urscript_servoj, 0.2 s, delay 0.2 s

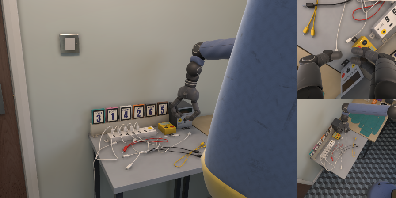R joints 47 54 -50 60 -76 -15 66, 792 -651 96, 6 12 -99, 94 31 10, 22, tips 0 -23 159, 15 21 160, -15 21 160. Torso joints 936. Base. Camera 47 349 602, 67 -67 -31, -69 -72 4
servoj([0.8154, 0.9371, -0.8692, 1.0437, -1.3326, -0.2659, 1.1433])
rq_move(219)
set_thumb([0.000, -0.023, 0.159])
set_index([0.015, 0.021, 0.160])
set_middle([-0.015, 0.021, 0.160])
set_torso([0.936])
set_base([0.000, 0.000, 0.0000])

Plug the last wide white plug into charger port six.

servoj([0.8460, 0.9322, -0.9262, 0.9691, -1.3431, -0.3534, 1.1038])
rq_move(218)
set_middle([-0.015, 0.022, 0.160])
set_base([0.000, 0.000, -0.0003])
